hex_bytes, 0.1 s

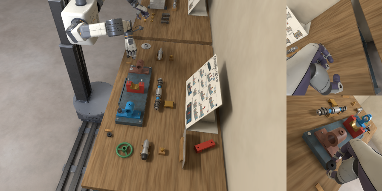R -72 1045 1347, 0 100 1, 28 0 -96, 12, tips 15 27 125, 16 63 126, 6 45 63, -10 42 56, -22 42 51. L -3 1014 1823, 0 100 -1, -98 0 -21, 19, tips 17 -23 107, 17 -71 108, 6 -43 75, -10 -40 66, -21 -39 59. Base. Camera 1145, 0 74 68, 100 0 0

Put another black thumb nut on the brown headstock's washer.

7818D87F27F97FE79BFFF800800800800800800800800800800800800800800800800800800800800800CC6800800800800800800800800800800800800800800800800800800
